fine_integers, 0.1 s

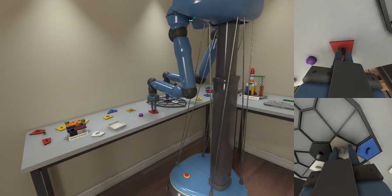R 492 -40 26, 0 0 -100, 79 -61 0, 34. L 316 263 21, 0 0 -100, -54 -84 0, 12. Base. Camera -644 957 445, 81 -53 -26, -57 -82 -8
49198,-3962,2616,28175,13850,-8,3359,31647,26335,2134,-30149,8776,-33,1163,0,0,0

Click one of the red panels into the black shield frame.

49113,-3976,3487,28169,13852,-7,3361,31661,26338,2907,-30152,8777,-32,0,-2,2,0
